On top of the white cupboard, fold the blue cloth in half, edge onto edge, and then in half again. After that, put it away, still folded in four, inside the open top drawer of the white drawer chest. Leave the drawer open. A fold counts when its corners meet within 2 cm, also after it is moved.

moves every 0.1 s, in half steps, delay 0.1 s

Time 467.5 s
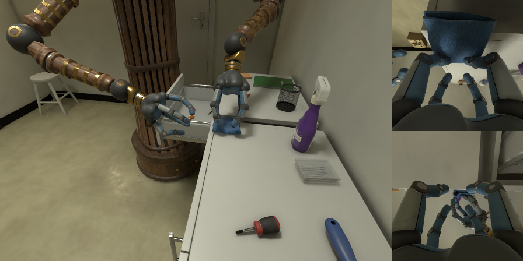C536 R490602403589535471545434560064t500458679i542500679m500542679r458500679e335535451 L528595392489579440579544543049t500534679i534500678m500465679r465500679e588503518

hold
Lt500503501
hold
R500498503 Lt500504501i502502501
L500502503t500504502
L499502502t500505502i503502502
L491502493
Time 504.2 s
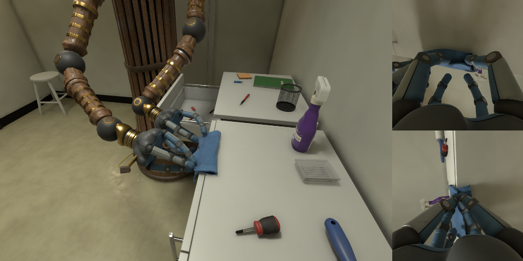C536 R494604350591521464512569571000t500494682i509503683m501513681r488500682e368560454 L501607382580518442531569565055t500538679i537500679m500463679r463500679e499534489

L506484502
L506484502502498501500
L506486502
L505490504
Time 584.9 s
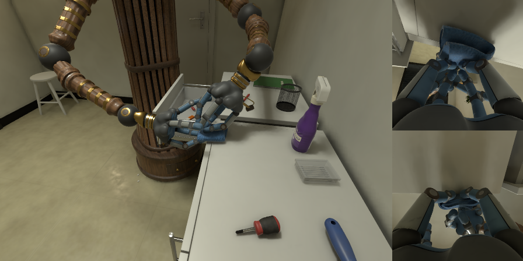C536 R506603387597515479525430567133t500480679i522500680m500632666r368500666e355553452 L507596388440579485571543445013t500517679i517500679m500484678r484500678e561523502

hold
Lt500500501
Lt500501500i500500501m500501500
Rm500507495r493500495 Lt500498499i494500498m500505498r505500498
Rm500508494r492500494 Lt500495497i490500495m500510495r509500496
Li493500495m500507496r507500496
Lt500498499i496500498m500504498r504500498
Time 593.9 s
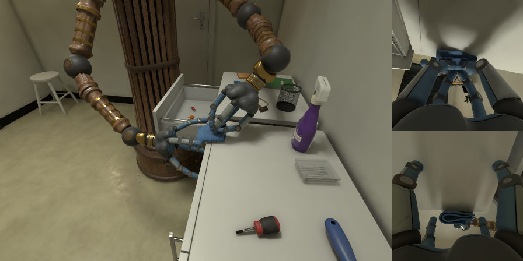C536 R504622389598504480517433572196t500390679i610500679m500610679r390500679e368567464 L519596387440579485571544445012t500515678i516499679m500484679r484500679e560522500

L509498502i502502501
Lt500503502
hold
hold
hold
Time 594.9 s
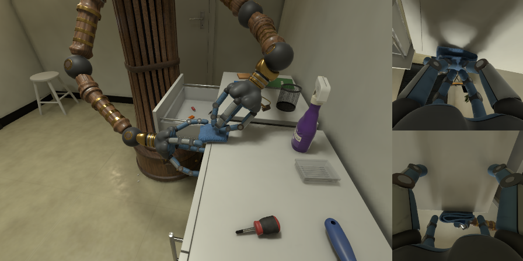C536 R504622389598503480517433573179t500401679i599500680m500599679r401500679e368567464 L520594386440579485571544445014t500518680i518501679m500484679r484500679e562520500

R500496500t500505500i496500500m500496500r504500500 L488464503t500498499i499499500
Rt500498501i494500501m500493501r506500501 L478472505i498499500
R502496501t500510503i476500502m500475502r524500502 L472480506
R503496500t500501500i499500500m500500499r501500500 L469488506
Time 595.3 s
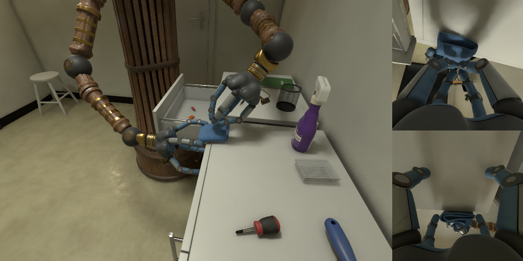C536 R504621388598503480517433573166t500406679i593500679m500592679r407500679e368567464 L517588386441579485572543445013t500517679i517501679m500484679r484500679e564519501

Rt500509500i491500500m500491500r509500500 L469492506
Rt500497498i511500498m500512499r489500498 L474496507e495496496
R502496501 L481496505
R502496501 L489496504
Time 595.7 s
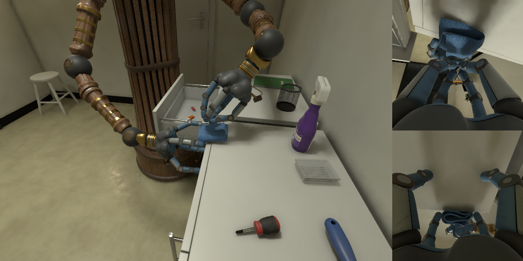C536 R504621388598503480517433573150t500413680i583500680m500583680r417500680e369566464 L511586387441579485571543445013t500516679i516500679m500484679r484500679e564519502

L493498505
L498498503
hold
hold
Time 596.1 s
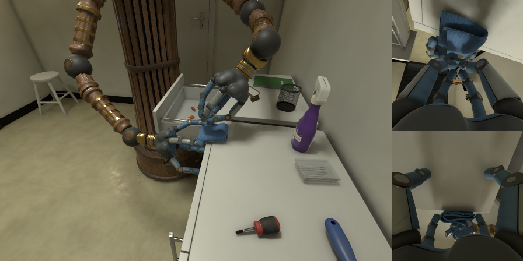C536 R505621388598503480517433573163t500409679i592500679m500591679r409500679e369566463 L509586387440579485571543445013t500516679i516500679m500484679r484500679e564519502

hold
R500496503t500508500i494500500m500495500r506500500
R500494503t500513500i488500500m500490500r512500500
R500492503i488500500m500489500r512500500
R500492503499500502500t500500501i495500501m500495501r506500501
R500492503496500502500t500510500i481500500m500480500r520500500
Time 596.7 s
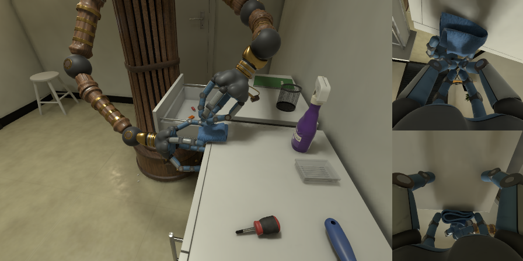C536 R505620388598503480517433573143t500420679i582500679m500583679r418500678e368566463 L509586387440579485571544445013t500516679i516500679m500484679r484500679e564519501

R501490506494500501500t500496500i498500500m500497500r501500500
R501490506494500501500t500499499
R502490504494500501500t500498500
R502490504493500502500
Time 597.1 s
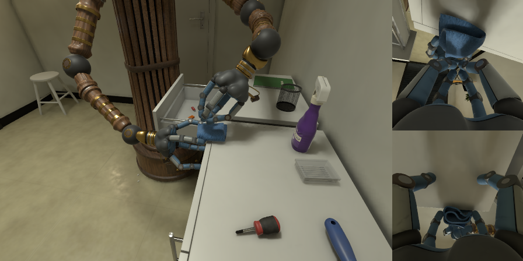C536 R505619388598504480518436575137t500420679i575500679m500575679r425500679e367566464 L509586387440579485571544445013t500516679i516500679m500484679r484500679e564519501

R499490504492500501500t500501500
hold
hold
R502498501
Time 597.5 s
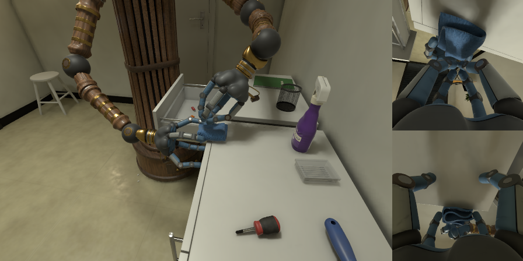C536 R505617388598503479518440578137t500421679i578500679m500578679r421500679e366566465 L509586387440579485571544445013t500516679i516500679m500484679r484500679e564519501

hold
R500498503
Rt500498500i503500500m500503500r497500500 L502498504500498500500
Rt500492500i509500500m500509500r492500500 L506496505500494500500
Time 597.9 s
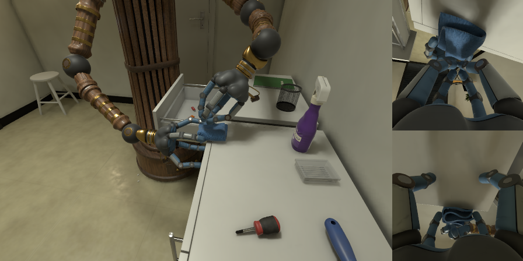C536 R505617388598503479518440578138t500421679i578500679m500578679r421500679e367566465 L509586387440579485571544445013t500516679i516500679m500484679r484500679e564519501

R500498500t500487500i514500500m500514500r487500500 L509494505501488498500
R500500500t500488500i512500500m500512500r488500500 L512492504500486497500
R498502499m500507499 L513492506500486497500
R500504500502500501500 L513492506502484497500
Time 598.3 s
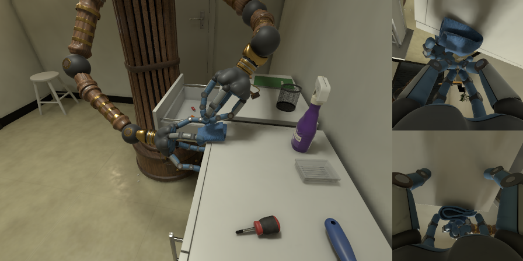C536 R505618388598503480518440578165t500407679i592500679m500592679r408500679e367566464 L512585388443580480577543452013t500516679i516500679m500484679r484500679e567519504

R500504500503500500500 L515492504502484497500
R500502500 L513492506501486498500
R500502500 L513492506501486498500
R500502500503500500500 L515492507501484496500
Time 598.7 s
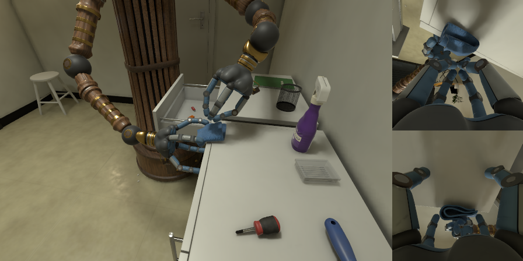C536 R505619387598503480518438577168t500406679i593500679m500593679r407500679e368566464 L515584388447581475582542462013t500516679i516500679m500484679r484500679e571520508

R500502503 L513492506501484496500e515492510
R499502502 L513494506501486498500
R499502502 L513492506501486498500
R496500502 L513492506501484498500
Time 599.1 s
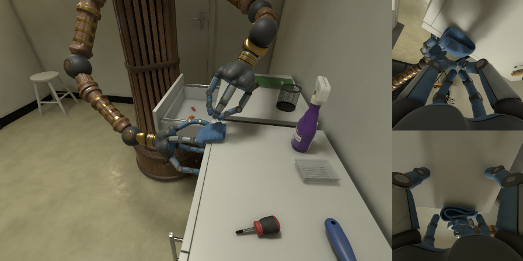C536 R504620387598503480518437576168t500406679i593500679m500593679r407500679e368566464 L518583388452583470587540473013t500516679i516500679m500484679r484500679e575519511

R492500504 L515492504501484498500
R482498506 L512494504502486497500
R473498509 L512492504501486496500
R467498507 L512492504500488497500
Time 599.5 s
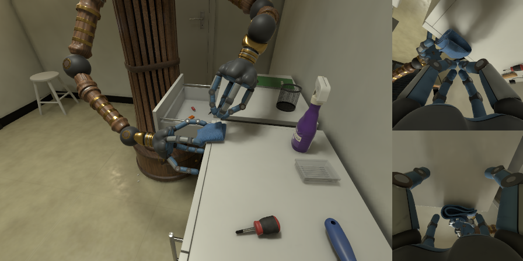C536 R502620388598503479518437576168t500406679i593500679m500593679r407500679e367566465 L521582388458584466591539484013t500516679i516500679m500484679r484500679e578518513

R468498508 L509494505501490498500
R481498505 L505498504
hold
R500496503
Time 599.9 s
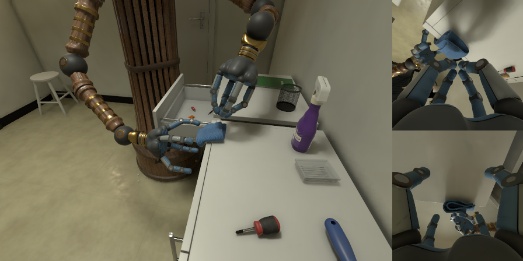C536 R496620389598503479518437576168t500406679i593500679m500593679r407500679e362566467 L523581389461585464592538489013t500516679i516500679m500484679r484500679e579518515

hold
hold
R500498503 L495502503499508502500
L491506505498518503500e490500490
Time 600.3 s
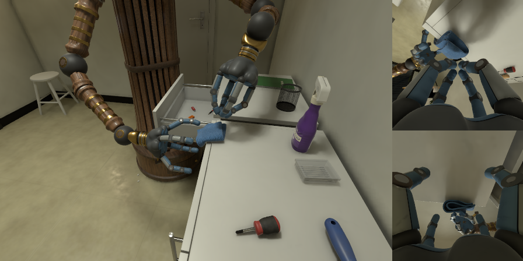C536 R496620389598503480518437576168t500406679i593500679m500593679r407500679e362566467 L523581389461585464592538488013t500516679i516500679m500484679r484500679e579518515

L489510504498524503500
L489510504498524503500
L488510506498524503500
L486510504498524503500
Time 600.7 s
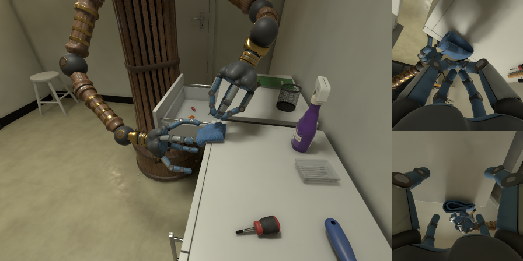C536 R496620389598503480518437576168t500406679i593500679m500593679r407500679e362566467 L520584389453583470587540472013t500516679i516500679m500484679r484500679e577518512

L488510503498524503500
L489514504496524505500
L492522504498524506500
L496530505498522506500
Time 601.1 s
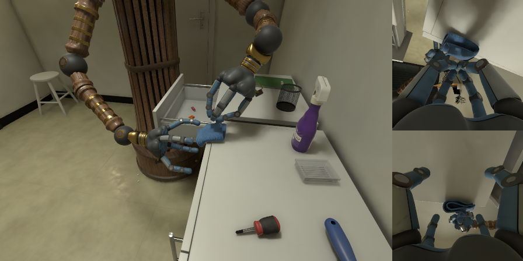C536 R496620389598503480518437576168t500406679i593500679m500593679r407500679e362566467 L517587390445581478579542455013t500516679i516500679m500484679r484500679e572520509

L498530503498518503500
L500526503498512503500
L500518503499506502500
L502510504
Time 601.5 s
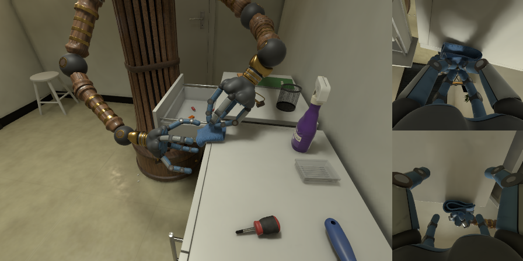C536 R496620389598503480518437576168t500406679i593500679m500593679r407500679e362566467 L516594390440579485572544445013t500516679i516500679m500484679r484500679e566522505

L506500502
L507498501
L507498501500500500500
L508500503
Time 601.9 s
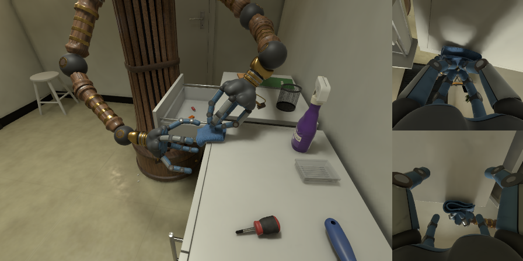C536 R496620389598503480518437576168t500406679i593500679m500593679r407500679e362566467 L517595390440579485571543445013t500516679i516500679m500484679r484500679e565523504

L509500502
L509500502
L506502502
L503504502
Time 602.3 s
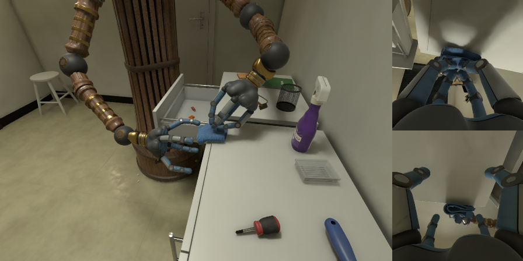C536 R496620389598503480518437576168t500406679i593500679m500593679r407500679e362566467 L519595389440579485571544445013t500516679i516500679m500484679r484500679e564522504

L503506502
L506504502
L507502501i501501500e495490491
L509500502
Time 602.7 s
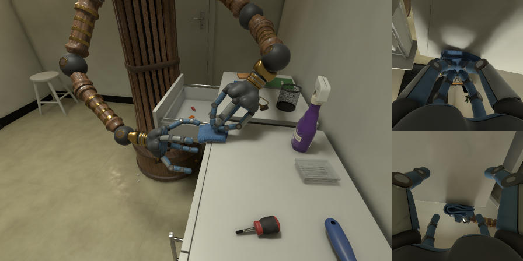C536 R496620389598503480518437576168t500406679i593500679m500593679r407500679e362566467 L520597389440579485571544445012t500515678i516499679m500484679r484500679e564523503

L510498503t500502501
L509498502
L509500502
L506500502
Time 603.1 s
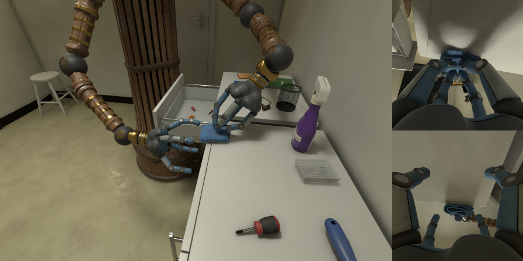C536 R496620389598503480518437576168t500406679i593500679m500593679r407500679e362566467 L522596389440579485571544445012t500516679i516499679m500484679r484500679e564521503

Lt500502501i502502500
L500498503
hold
Lt500503501i502502501
R500496503t500505500i498500500m500496500r503500500
R499492504502500501500t500511500i492500500m500491500r508500500 Li502501502
R499488504t500513500i489500500m500487500r512500500
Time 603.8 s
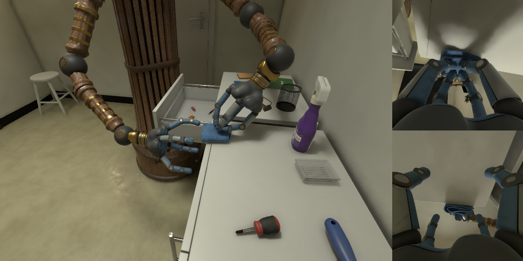C536 R496620389598503480518437576166t500407679i593500679m500592679r407500679e362566467 L523597389440579485571544445013t500516679i516500678m500484679r484500679e564521503

R498486506502500504500t500508500i489500500m500487500r512500500
R499486507t500504500i488500500m500487500r512500500 Li502501501
R499484507502500504500t500503500i488500500m500487500r512500500
R499484507502500504500t500505500i488500500m500487500r512500500
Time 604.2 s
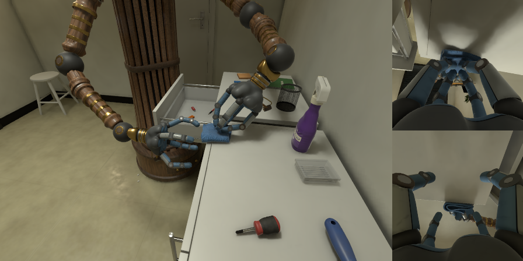C536 R496618390598506480519437575138t500420679i579500679m500577679r421500679e359564466 L523596389440579485571544445013t500517679i516500679m500484679r484500679e564521502

R498484506502500504500t500507500i488500500m500488500r512500500
R499484507502500504500t500508500i488500500m500488500r512500500
R498484506t500510500i488500500m500488500r512500500 Li503501501
R499484507500500503500t500512500i488500500m500488500r512500500
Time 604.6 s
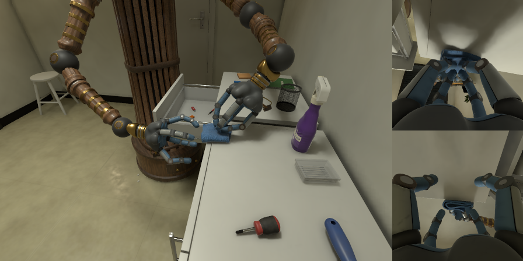C536 R496615391597509479522436574115t500427679i564500679m500562679r436500679e355561464 L523597389440579485571544445013t500517679i516500679m500484679r484500679e564521503

R499484507502500504500t500512500i488500500m500488500r512500500
R498484506502500504500t500512500i487500500m500488500r512500500
R498484506502500504500t500512500i487500500m500488500r512500500
R499486507502498504500t500512500i487500500m500488500r512500500
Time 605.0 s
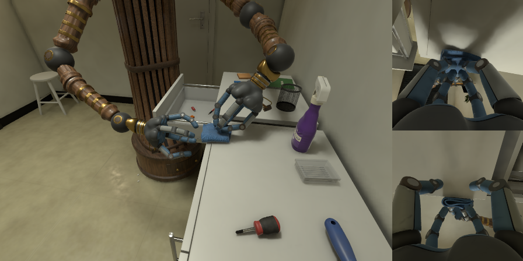C536 R495612392597512479524435573085t500443679i549500679m500547679r451500679e351558463 L523597389440579485571544445013t500517679i517500679m500484679r484500679e564521502

R499484507t500513500i487500500m500488500r512500500
R501484506500500503500t500513500i487500500m500488500r513500500 Lt500501501i502500501
R499484504502500504500t500513500i487500500m500489500r513500500
R498484506502500504500t500513500i493500500m500495500r506500500
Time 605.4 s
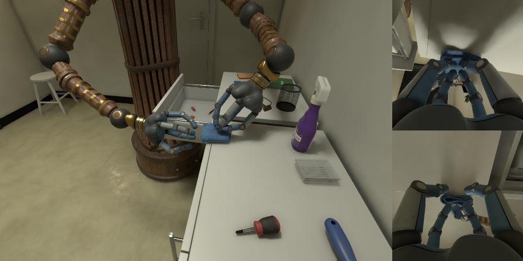C536 R495609393597515480525435572054t500459679i534500680m500532679r466500679e348554460 L523597389440579485571544445013t500516679i516500679m500484679r484500679e564521502

R499484507502500504500t500509500i498500499r503500499
R499484507502500504500t500508496i486500494m500487494r514500494 Lt500502501
R502482507502500504500t500502500i498500500m500498500r503500500
R502484507502500504500t500504499i496500498m500496498r504500498
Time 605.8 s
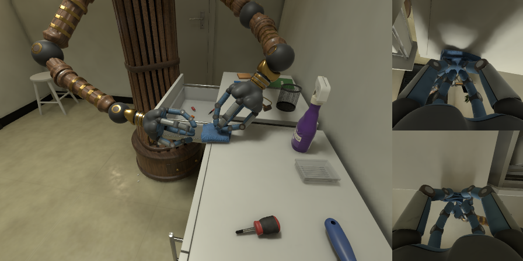C536 R495606394596518480527435571032t500473678i524500678m500524678r475500678e345550457 L523597389440579485571544445013t500516679i516500679m500484679r484500679e564521503

R501484506502500504500t500511495i488500493m500487493r512500493
R501484506502500504500t500499500i502500501m500502501r498500501
R502484507501500506500t500502499i495500498m500496498r505500498
R502484507502500507500t500495504i510500505m500510505r491500505
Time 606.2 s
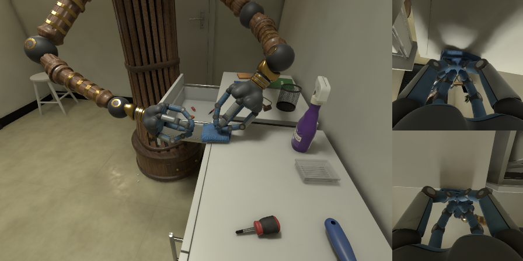C536 R495603394596522480529434569015t500480675i515500674m500515674r485500674e343546454 L523597389440579485571544445013t500516679i516500679m500484679r484500679e564521503

R502482507502500507500t500500501i500501500m500500501r500500501 Li502501501
R502484507502500507500t500497502i507500503m500507503r493500503
R503484505502500507500m500504502 Lt500503501
R503484505501500506500r496500502
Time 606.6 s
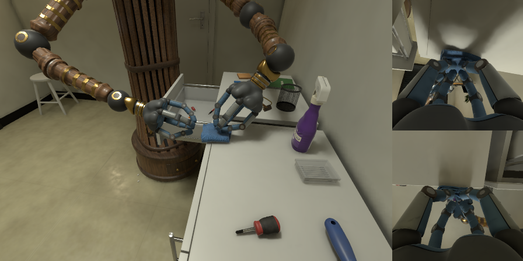C536 R495600395594527480533435568025t500477678i520500677m500521677r480500677e341539449 L523597389440579485571544445013t500516679i516500679m500484679r484500679e564521503

R502484507501500506500i502500501 Li502501502
R502484507502500507500
R505484507502500507500
R503484505502500507500
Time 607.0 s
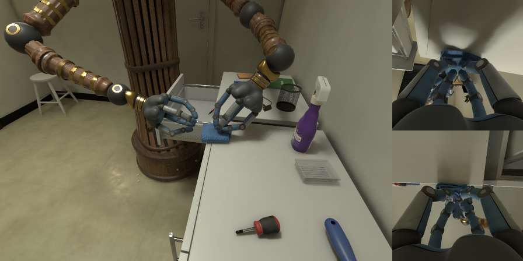C536 R496597396593532481536435567030t500475679i524500679m500524679r475500679e341532443 L523596389440579485571544445013t500517679i516500679m500484679r484500679e564521503

R503484505502500507500 Lt500502501i503501501
R505484507503500505500
R505484507503500505500 Li503501500
R503484505502500507500
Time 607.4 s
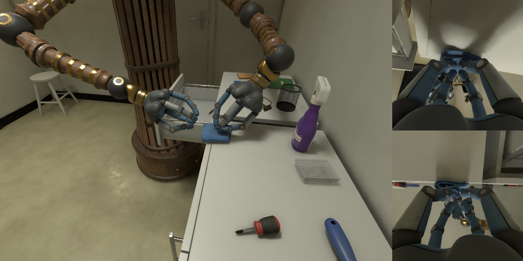C536 R496594397591537481539436565030t500475679i524500679m500524679r475500679e341525437 L523597389440579485571544445013t500517679i516500679m500484679r484500679e564521503

R503484505502500507500
R503484505501500506500
R505484507501500506500 Lt500501501
R503484505502502507500
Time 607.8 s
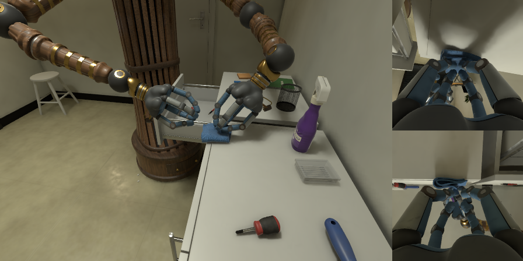C536 R497591398589541482543436564030t500475679i524500679m500524679r475500679e342517432 L523597389440579485571544445013t500517679i517500678m500484679r484500679e564521503

R503486505502502507500
R503488505502500504500
R503488505502500504500
R502490504 Lt500502501
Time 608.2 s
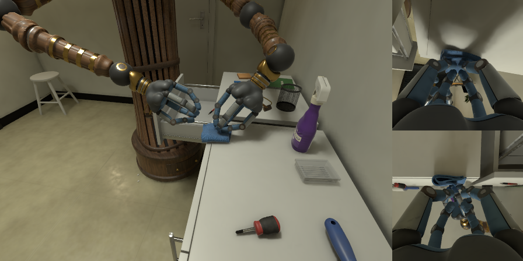C536 R498588398587545482546437563030t500475679i524500679m500524679r475500679e344510428 L523597389440579485571544445013t500516679i517500678m500484679r484500679e564521503

Li502500502
hold
hold
R502510501
